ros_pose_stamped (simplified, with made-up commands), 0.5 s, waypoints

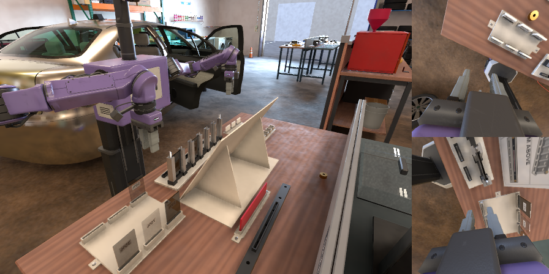R 371 -268 185, 1 1 -100, 99 -16 0, 30. L 330 469 182, 0 0 -100, 17 -99 0, 46. Base. Camera 837 -738 537, -43 78 -45, 88 48 -1
right_pose: {position: {x: 0.3711, y: -0.2682, z: 0.1845}, orientation: {x: -0.760, y: -0.650, z: -0.006, w: 0.002}}
right_gripper: {position: 0.0296}
left_pose: {position: {x: 0.3302, y: 0.4694, z: 0.1821}, orientation: {x: 0.996, y: 0.084, z: 0.000, w: 0.002}}
left_gripper: {position: 0.0458}
base: {forward: 0.0000, left: 0.0000, turn_left: 0.000}

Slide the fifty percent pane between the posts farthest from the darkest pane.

right_pose: {position: {x: 0.3507, y: -0.3249, z: 0.1298}, orientation: {x: -0.789, y: -0.615, z: -0.001, w: 0.002}}
left_pose: {position: {x: 0.3305, y: 0.4701, z: 0.1816}, orientation: {x: 0.996, y: 0.084, z: 0.000, w: 0.002}}
